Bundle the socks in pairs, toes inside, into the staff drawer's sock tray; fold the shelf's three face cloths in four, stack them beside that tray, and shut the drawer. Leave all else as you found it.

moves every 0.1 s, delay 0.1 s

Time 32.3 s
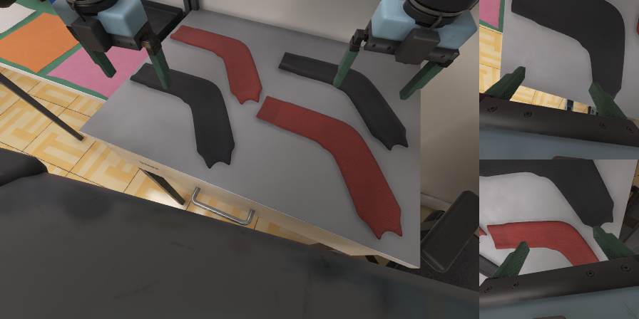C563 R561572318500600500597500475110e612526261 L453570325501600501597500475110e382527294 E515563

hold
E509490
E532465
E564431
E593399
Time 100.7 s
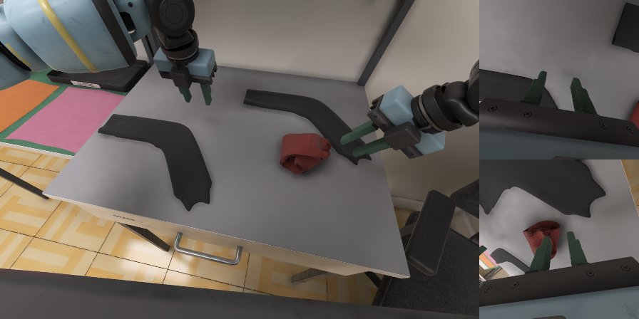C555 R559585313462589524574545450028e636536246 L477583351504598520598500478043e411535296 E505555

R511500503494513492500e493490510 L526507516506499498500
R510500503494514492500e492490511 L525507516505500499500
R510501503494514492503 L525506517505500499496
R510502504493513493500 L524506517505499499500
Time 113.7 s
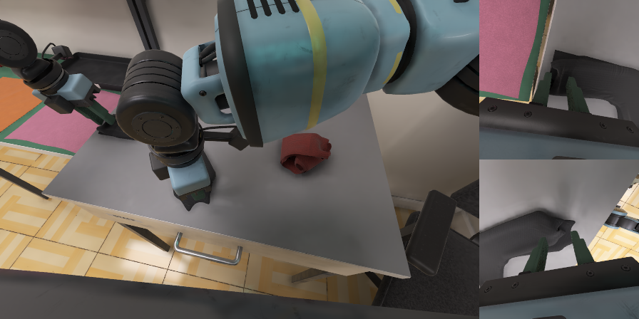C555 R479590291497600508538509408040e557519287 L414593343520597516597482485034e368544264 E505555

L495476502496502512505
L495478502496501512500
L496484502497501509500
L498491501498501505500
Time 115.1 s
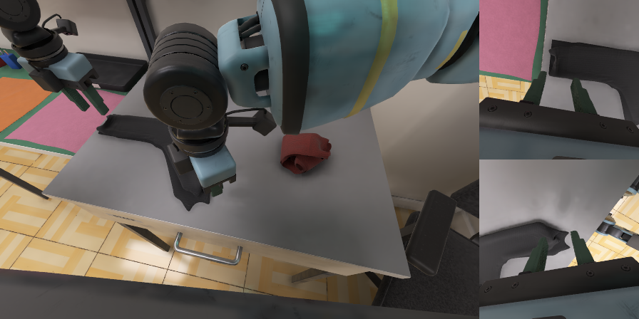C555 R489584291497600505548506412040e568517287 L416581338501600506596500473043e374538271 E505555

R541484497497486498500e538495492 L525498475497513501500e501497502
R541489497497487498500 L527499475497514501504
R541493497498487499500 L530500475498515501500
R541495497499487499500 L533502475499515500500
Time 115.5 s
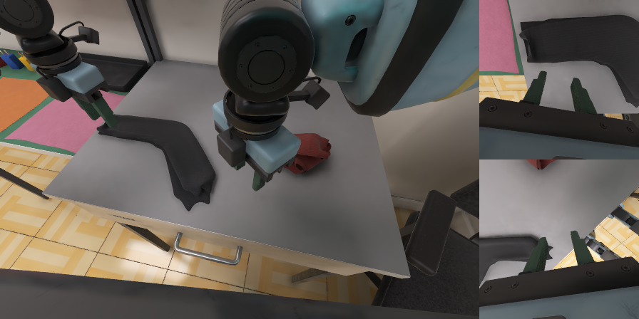C555 R507577290499600501565501424040e584515283 L427581328500600501589500454047e374537272 E505555

R541496498500487499500 L536504473499515500500
R539497499500487499500 L538504472499516500500
R539498499500487500500e536504481 L539505472500516500500e513498513
R540498499499487500500e535504479 L540506473500516499503e516498515
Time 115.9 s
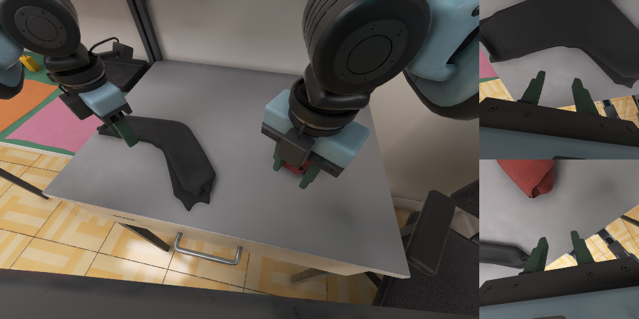C555 R524575289500600500578500438040e601517277 L443582316499600500576500435047e378537276 E505555

R540498499499487499500 L540507473500516499500e520499517
R539499501500487499500 L539508473499516500500
R539500502500487500500 L537510474501515500500
R539500503500488500500 L535511476502514501500
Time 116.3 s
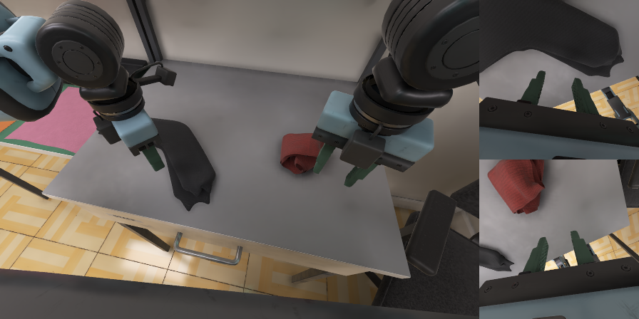C555 R541574289500600500589500455040e616520267 L460585305499600500558501419047e386537283 E505555

R536500505500490499500 L532513478503513501500
R532500507500491499500 L529514480503512501500
R526500507500493500500 L523513484502509501500
R519500505500495500500 L517509489502506501500
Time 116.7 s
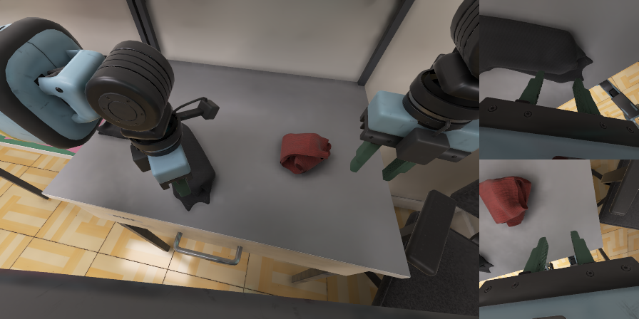C555 R557574291500600500595500470040e627524258 L474590295498600505541505409050e398539291 E505555

R510500502 L509505494501504500500
Re500496498
hold
hold
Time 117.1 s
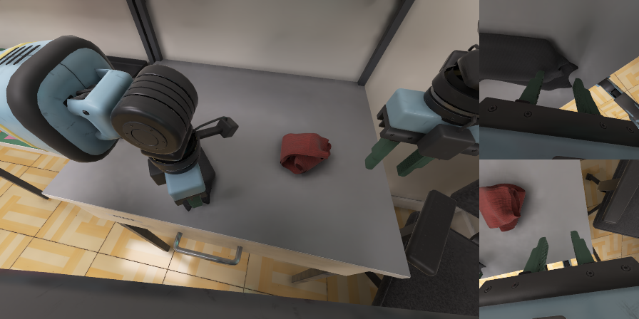C555 R562574292500600500597500474040e630525254 L478593292497600506535507407050e403541293 E505555

L500503502e501498500
L500506504499501500497
L500508505
L500507505499501499500
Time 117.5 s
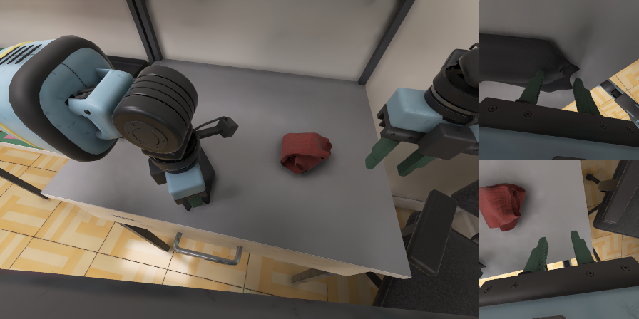C555 R562573292500600500597500474040e629524254 L478594293497600506534506406049e402540293 E505555

L500505503499501499500
hold
hold
hold
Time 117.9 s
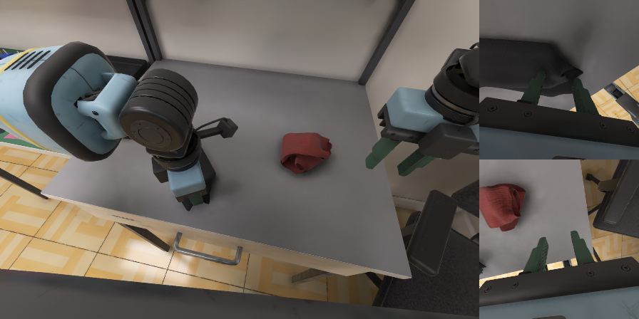C555 R562573292500600500597500474040e629524254 L478596294498600505533505406047e402542293 E505555

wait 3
L500502500
L500503500
L500503500
L500502500500500500492
L499501502
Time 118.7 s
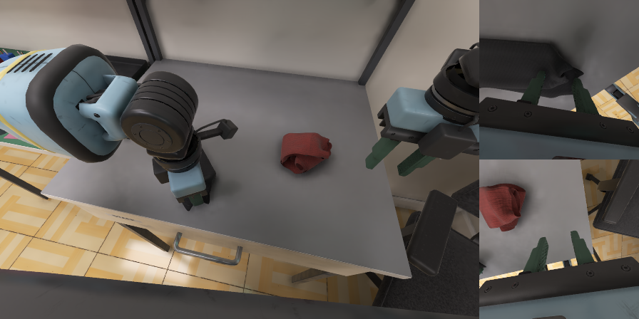C555 R562573292500600500597500474040e629524254 L478597294498600505533505406047e402542293 E505555

L499501503500500500487
L499501503
L499501502500500500490
L499502503500500500490
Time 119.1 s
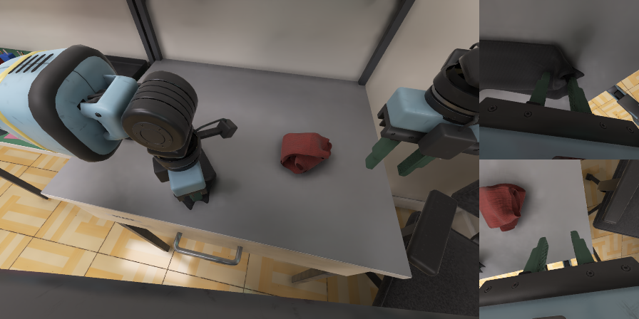C555 R562573292500600500597500474040e629524254 L478597295499600505533505406032e402542292 E505555

L499502503500500500490
L498502503500500500490
L498503503499500500495
L499503503
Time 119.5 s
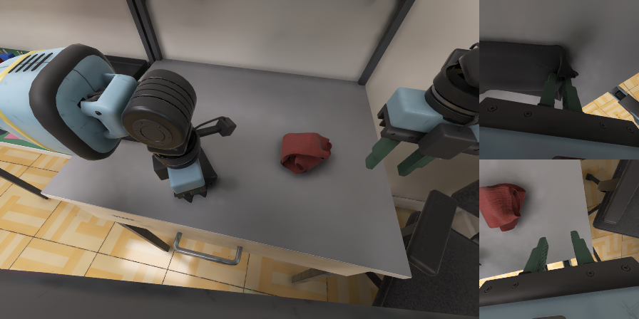C555 R562573292500600500597500474040e629524254 L478597296499600505533505406013e401542292 E505555

L499503503
L498502503
L498503503
hold
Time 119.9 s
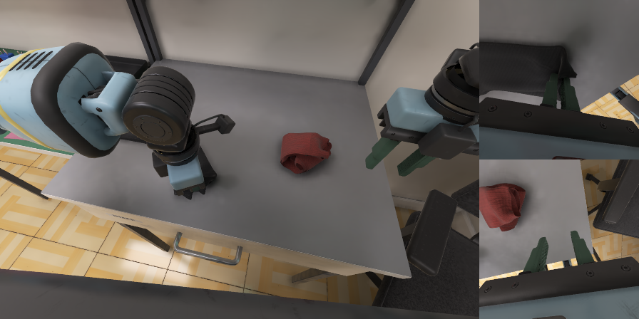C555 R562573292500600500597500474040e629524254 L477597297499600504533505406008e400542292 E505555

hold
hold
L500502500
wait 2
L499496502499500500500
L498490504497500499500
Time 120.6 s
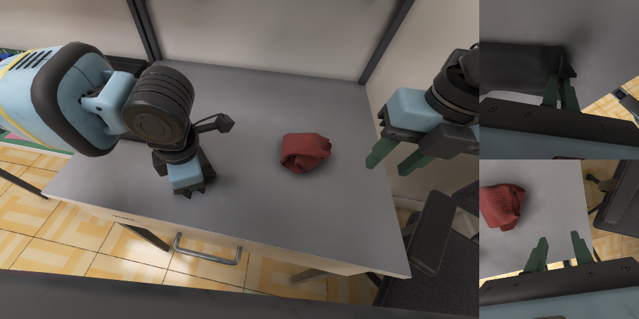C555 R562573292500600500597500474040e629524254 L477597298499600504533504406008e400542292 E505555

L497483508494500498500
L497479511492500497500
L496478514491500497500
L494481515491499497500
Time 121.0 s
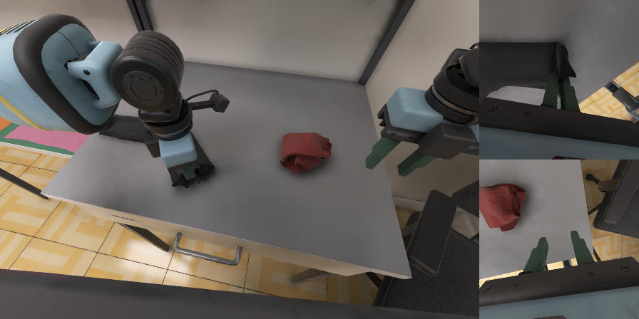C555 R562573292500600500597500474040e629524254 L476589301502600495533494406008e399540291 E505555

L494486514492499497500
L495491512494499498500
L498495507
L500498502499500500500
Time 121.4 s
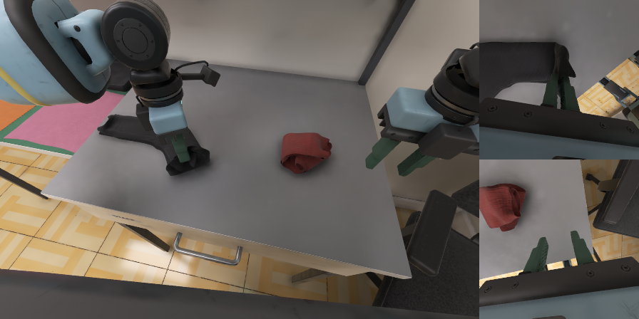C555 R562573292500600500597500474040e629524254 L473584307506599484534483407008e398539290 E505555

hold
hold
hold
L497500503499499499500e497497498
L495499507497498499500
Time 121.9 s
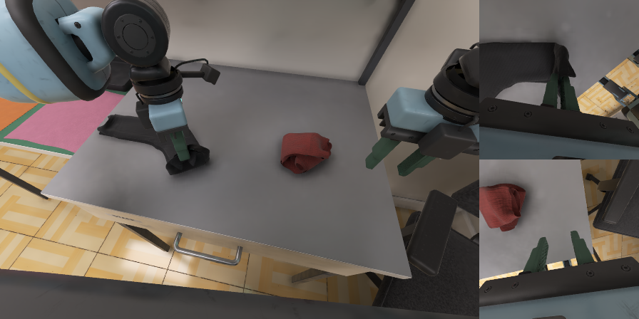C555 R562573292500600500597500474040e629524254 L473583307506599484534483407008e398539291 E505555

L492498512495496498500
L491499514493496497500
L489499516492495497500
L489500517492496497495
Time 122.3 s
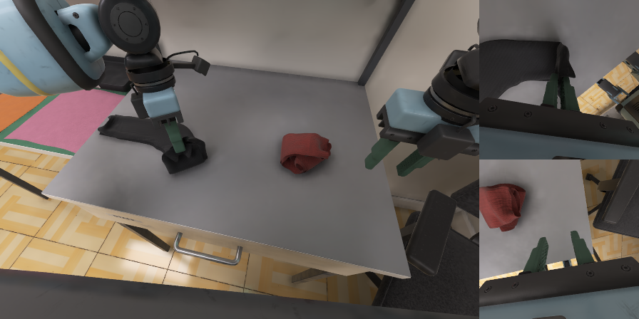C555 R562574292500600500597500474040e629524254 L470583312510597476538474411008e396540290 E505555

L491503518491497496500
L492507517489499495500
L493511516489500495500
L493513515489500495500
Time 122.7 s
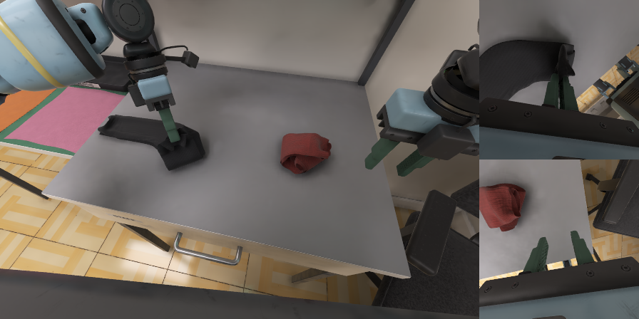C555 R562574292500600500597500474040e629524254 L466585320517591462539459418005e397543290 E505555

L495514512490500495500
L496514509492500496500
L497513507494500498500
L498510505496500498500
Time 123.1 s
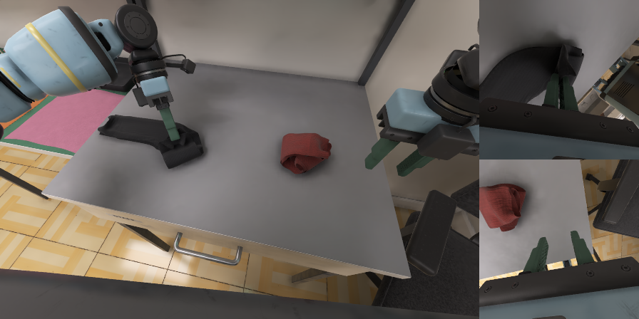C555 R562574292500600500597500474040e629524254 L464591325523584450535445424005e401548292 E505555

L499506502498500499500
hold
hold
hold
L500499500500500500510
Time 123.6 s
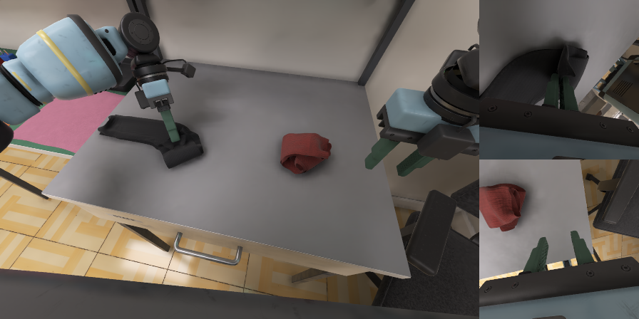C555 R562574292500600500597500474040e629524254 L463593326524582448535443426005e403550293 E505555

L500499500500500500517
L500498500
hold
L500499500500500499500
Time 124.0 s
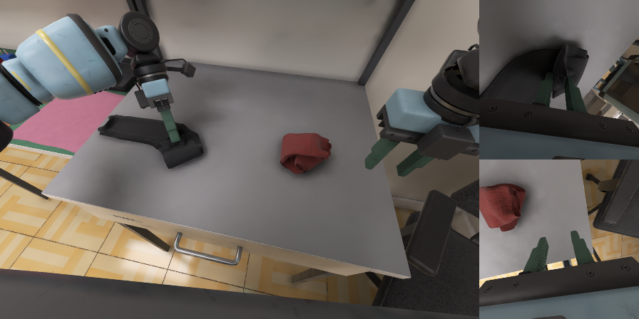C555 R562574292500600500597500474040e629524254 L463593326524582448535443426022e403550293 E505555

hold
hold
hold
hold
L498491506500500500503
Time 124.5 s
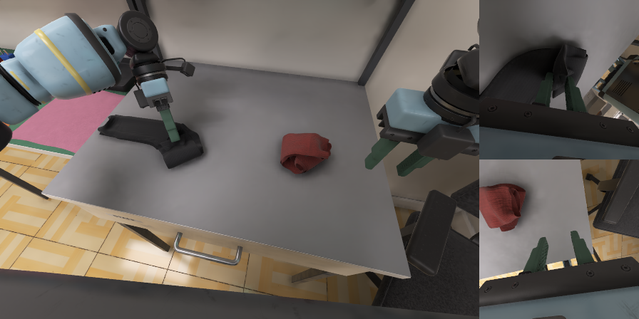C555 R562574292500600500597500474040e629524254 L463592326525582448534443426022e403550293 E505555

L496482511500500501505e507487504
L496479510502501502500e505484503
L497483506505500503503
L500488498510500505500
